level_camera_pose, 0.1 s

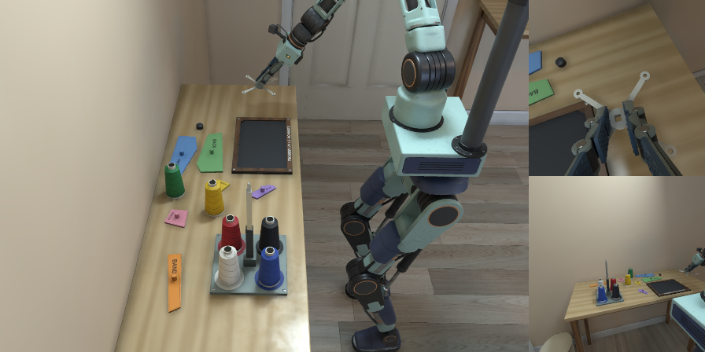R -3 929 1502, -59 81 6, 10 0 100, 20. Base. Camera 1057, 1 67 74, 100 -1 0
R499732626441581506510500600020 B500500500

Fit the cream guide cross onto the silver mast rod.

R496726615441581505509501600000
